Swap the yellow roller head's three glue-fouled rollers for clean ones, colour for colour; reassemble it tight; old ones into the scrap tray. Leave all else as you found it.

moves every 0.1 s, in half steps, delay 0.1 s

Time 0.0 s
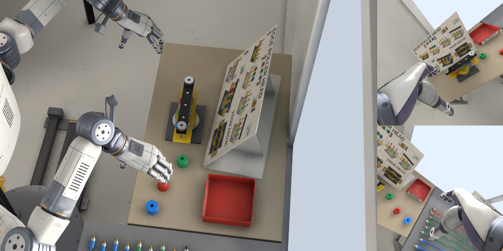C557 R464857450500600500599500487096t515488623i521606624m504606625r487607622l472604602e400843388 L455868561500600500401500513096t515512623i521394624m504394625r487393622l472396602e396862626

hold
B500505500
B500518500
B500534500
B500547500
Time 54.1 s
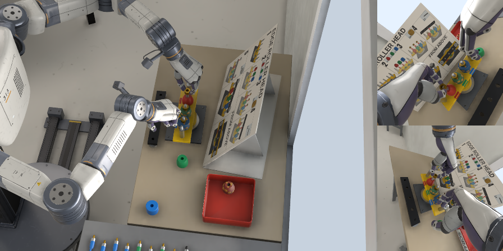C557 R471904516500600500581500558046t515516624i523578625m507577626r490540566l479539559e414859427 L491907549500600500416500555006t516468624i516439625m507455563r490457556l478458551e424880628

L500512500
L499512502
L499512502
L500512500
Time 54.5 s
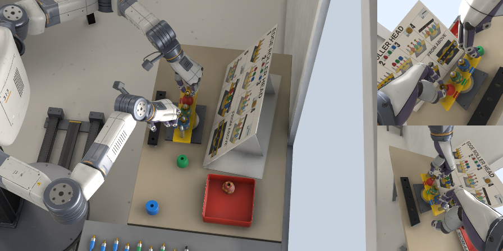C557 R472904516500600500581500558046t515516624i523578625m507577626r490540566l479539559e414859427 L491910549500600500416500555006t516468624i515439625m507455563r490457556l478458551e424881628

L500512500
L500512500
L500508500
L500504500
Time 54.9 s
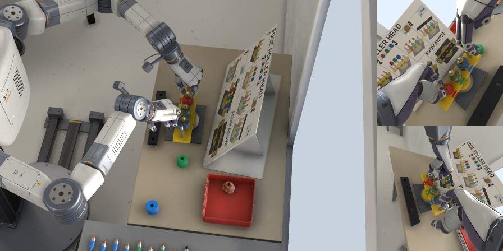C557 R472904516500600500581500558046t515516624i523578625m507577626r490540566l479539559e414859427 L491912549500600500416500555006t516468624i515439625m507455563r490457556l478458551e424882629

hold
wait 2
Lt500496499i501504499
L500498500t499500500i500501500
L500496500t500502500i500498500
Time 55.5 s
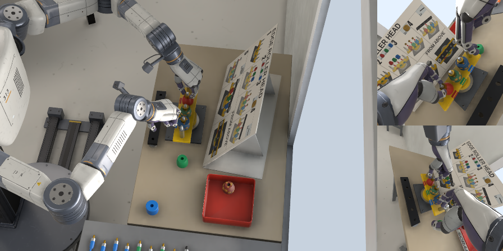C557 R472904516500600500581500558046t515516624i523578625m507577626r490540566l479539559e414859427 L491912549500600500416500555006t516468624i516439625m507455563r490457556l478458551e423882629

L500494500t500504500i499496500
L500486500t500507500i500493500m500500502r500501502l500501501
L500474500m500502506r501503503l501502504
L501456498t500503500m500501504r500502506l501501503e510474495
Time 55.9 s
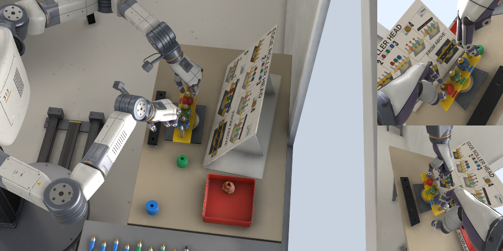C557 R472904516500600500581500558046t515516624i523578625m507577626r490540566l479539559e414859427 L491910549500600500416500555015t515474624i515433626m507455564r490458557l478458552e424881629

L499444489m500501507r500501504l501501505
L496452463m499500506r500500503
L493474438r500500502l500500503
L494512440r500500502l500500502
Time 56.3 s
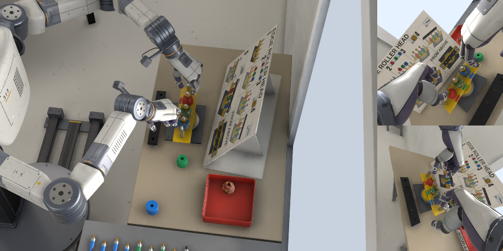C557 R471904516500600500581500558046t515516624i523578625m507577626r490540566l479539559e414859427 L490901543500600500416500555017t515475624i516431626m506456573r490460562l478460557e428877624

L495538459m500500502r500500502
L497550482r500500502
L497544495r500500502
L500534500l501501501
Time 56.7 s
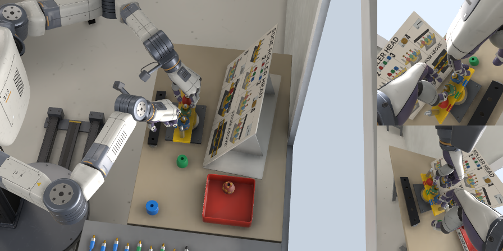C557 R472904516500600500581500558046t515516624i523578625m507577626r490540566l479539559e414859427 L490908537500600500416500555017t515475624i516431626m506457574r490460565l478460559e429879620

L500526500
L501514498
L500506500
hold
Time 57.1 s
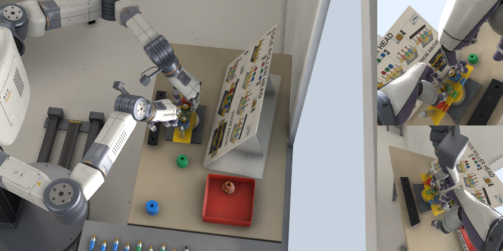C557 R472904516500600500581500558046t515516624i523578625m507577626r490540566l479539559e414859427 L490912537500600500416500555017t515475624i516431626m506457574r490460566l479461559e428882621

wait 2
Rt500499500m500501500 Lt500495500i500506500
hold
Lt500495500i500506500
Lt499496500i500506500
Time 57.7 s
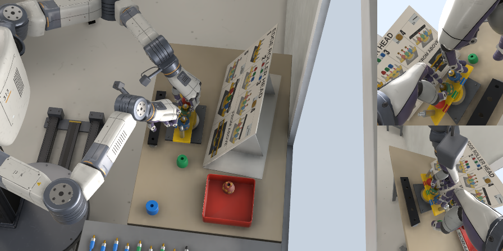C557 R472904516500600500581500558047t515516624i523578625m507578626r490540566l479539559e414859427 L490912537500600500416500555010t516471624i516436626m506457574r490460566l479461559e428882621

Lt499496500i500506500
Lt500496500i501506500
Lt501497499i501504498
Lt501493498i501508497m500500497r500499498l500500498
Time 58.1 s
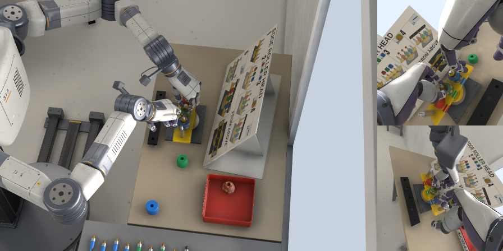C557 R471904516500600500581500558048t515516624i523578625m507578626r490540566l479539559e414859427 L490912537500600500416500555006t515469625i516440627m506456575r490460566l479461559e428882621

Lt501491497i501509496r500500497
Li501509497m500500497r500500497l501500497
L500492500m500500497r500500497
L500480500m500500497r500500497l501499498
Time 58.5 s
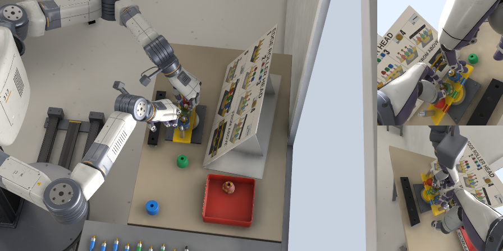C557 R472904516500600500581500558048t515516624i523578625m507578626r490540566l479539559e414859427 L490912537500600500416500555005t515468624i516440625m506456571r490460563l479461557e428882621

L500462500m500500497r500500497l500500498
L500446500e509468496
L494438515m500500497r500499497l500500498
L487440538
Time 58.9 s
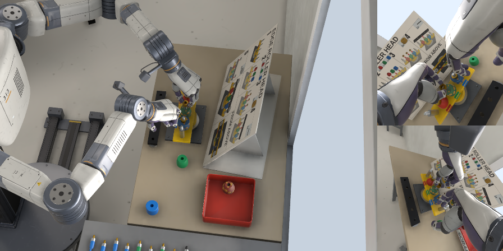C557 R472904516500600500581500558048t515516624i523578625m507578626r490540566l479539559e414859427 L490904537500600500416500555005t515468624i516440625m506456568r490460560l479461554e429877621

L480452563t501491498m500500497r500499498l500499498
L472470581
R506500508500502500500 L469492593m500500497r499499498l500499498
R515498519500508500500 L468510595
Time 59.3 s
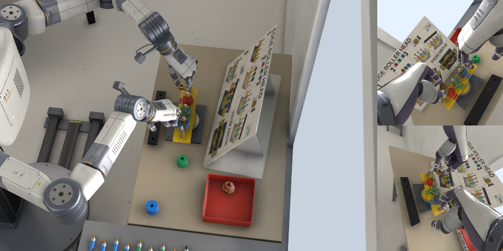C557 R472904515500600500581500558048t515516624i523578625m507578626r490540566l479539559e414859427 L486896548501600500416501555005t515468624i516440625m506456565r490459558l479460552e425875629

R529498537500516500500 L472526583
R544496556500526500500 L478536569499500502500m500499499r500498499l500499500
R557496571500532500500 L484536549
R566496580500538500500 L490528535
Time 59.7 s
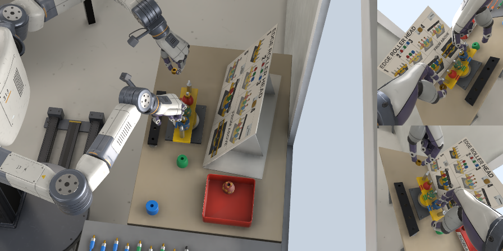C557 R478904524500600500589500547048t515516624i523578625m507578626r490540566l479539559e420858441 L480901566500600500416500555006t515468624i516440625m506455563r490457556l478458551e411877644

R558512573500534500500 L493518519
R539538551499524498500
R521558523499512498500
R508562507
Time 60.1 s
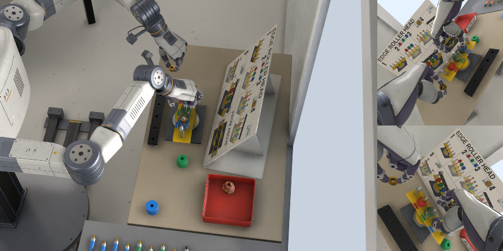C557 R488906536499600500596501529048t515516624i523578625m507578626r490540566l479539559e424858456 L478904570500600500416500555006t515468624i516440625m506455563r490457556l478458551e408877646

R502554499 L501500498
R498544499
R500528500
hold
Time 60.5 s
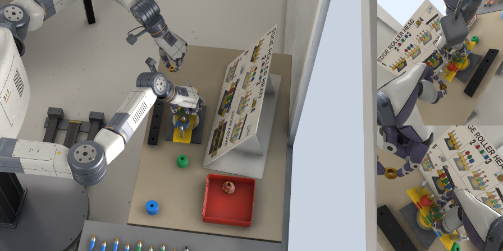C557 R489918537500600500596500527048t515516624i523578625m507578626r490540566l479539559e425864457 L478904570500600500416500555006t515468624i516440625m506455563r490457556l478458551e409877646

R500504500
hold
hold
Rt500505500i500495500m500494500
hold
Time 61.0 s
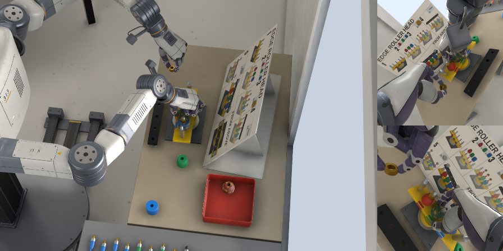C557 R489919537500600500596500527048t515516624i523578625m507578626r490540566l479539559e425865457 L478904570500600500416500555006t515468624i516440625m506455563r490457556l478458551e408877646

Rt500505500i500495500m500494500
Rt500505500i500495500m500494500
Rt500504500i500495500m500494500
Rt500504500i500495500m500499500
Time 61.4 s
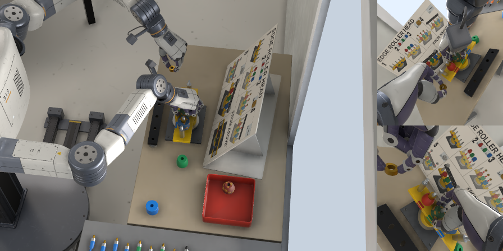C557 R489919537500600500596500527034t515522625i523571626m507570626r490540566l479539559e425865457 L478904570500600500416500555006t515468624i516440625m506455563r490457556l478458551e408877646

Rt500502500i500499500m500497499
Rt501507498i500498499m499495498r500500499l500500499
Rt501511498i500496499m499493498r500500497l500500497
Rt501508498m500495498
R500498500r500500497
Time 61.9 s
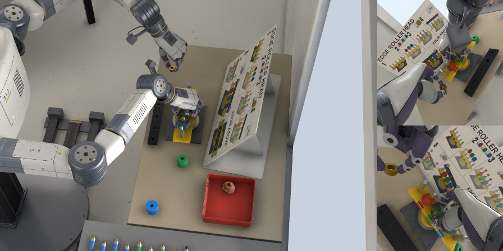C557 R489919537500600500596500527032t515523624i524569625m506569626r490540564l479539557e425865457 L478904570500600500416500555006t515468624i516440625m506455562r490457556l478458551e409877646

R500484500r500500497l501501498
R500468500t500508499l501501498
R498450499r500500497l501501498
R499438498i499497499l500500498
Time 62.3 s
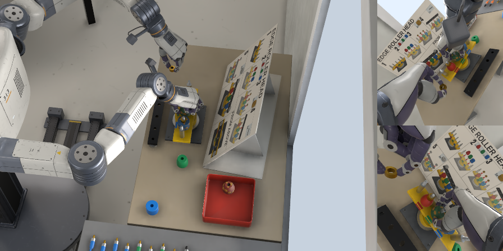C557 R489915537500600500596500527032t515522624i524569626m507570625r490540561l479540555e425862457 L479904570500600500416500555006t515468624i516440625m506455563r490457556l478458551e408877646

R502426494500502500500r500501497l500500498
R504428485e496472491
R511450453500506500500
R520478423500512500500r500501499l500501499
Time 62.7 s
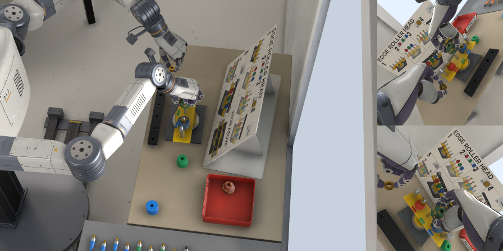C557 R490903536500600500597500526032t515523625i524569625m507570625r490541558l479540553e424857456 L478904570500600500416500555006t515468624i516440625m506455562r490457556l478458551e408877646

R525500401500514500500
R526510397500514500500
R526514395500516500500r499501499
R526514397499516502500
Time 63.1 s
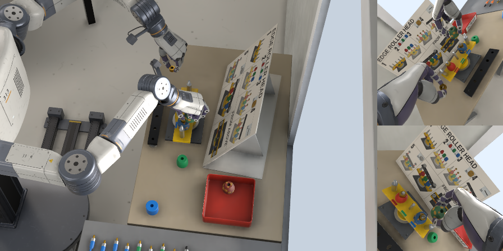C557 R495901515500600500599500516032t515523625i524569625m507570625r490542557l478541552e421857442 L478904570500600500416500555006t515468624i516440625m506455563r490457556l478458551e408877646

R526514397499516502500
R528514396500516500500
R532516397500516500500
R537520400500514500500
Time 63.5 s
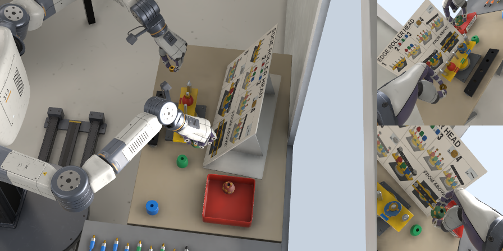C557 R499904496500600500600500506032t515523625i524569625m507570625r490543557l478541552e418858434 L478904570500600500416500555006t515468624i516440625m506455563r490457556l478458551e408877646

R548524406500514500500
R559526413498516499500
R566528421498516499500
R570532431501514498500t500510498i500496499m500494499
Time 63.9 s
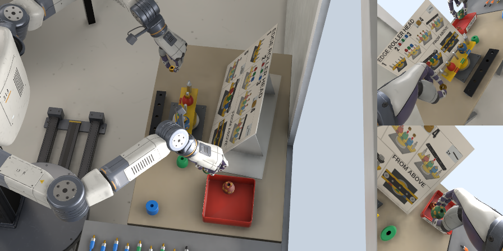C557 R510909475499600500600501494032t515523625i524569625m507570625r490543557l478541552e417862431 L478904570500600500416500555006t515468624i516440625m506455563r490457556l478458551e408877646

R559540446501510498500t500511497i499495499r500501499
R543546460499508498500m499494498l500501499
R522544481
R508534494
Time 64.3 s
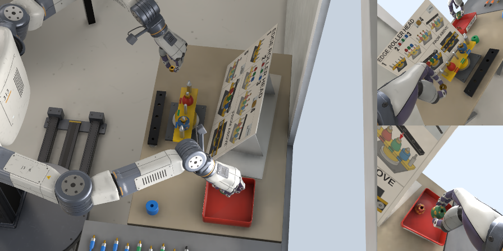C557 R521917464500600500599500487032t515523624i523569625m506569626r490543556l478542551e419867437 L479904570500600500416500555006t515468624i516440625m506455563r490457556l478458551e408877646

R502520501500500500500t500509498i500496499
hold
hold
hold
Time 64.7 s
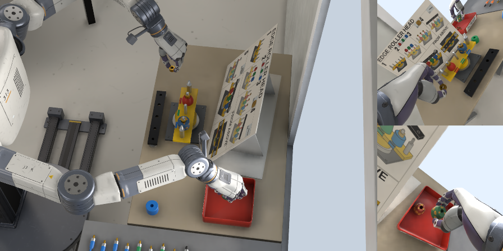C557 R521921464500600500599500487032t515522624i523569625m506569625r490543556l478542551e419868438 L478904570500600500416500555006t515468624i516440625m506455563r490457556l478458551e408877646

hold
R498514499
R500530500
R500548500
R499550502
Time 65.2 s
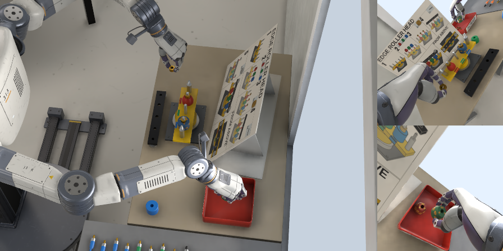C557 R521925464500600500599500487032t515522624i524569625m506569625r490543556l478542551e419870439 L478904570500600500416500555006t515468624i516440625m506455563r490457556l478458551e408877646

R499544502
R500532500 Lt501490497i501508498
R501516498
hold
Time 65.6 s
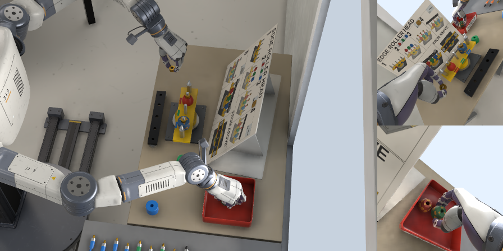C557 R521932464500600500599500487032t515522624i524569625m506569625r490543556l478542551e419873439 L478904570500600500416500555006t515468624i516440625m506455562r490457556l478458551e408877646

hold
hold
Rt500505499i500498499m500498499
R500498500t500501500i500499500m500499500
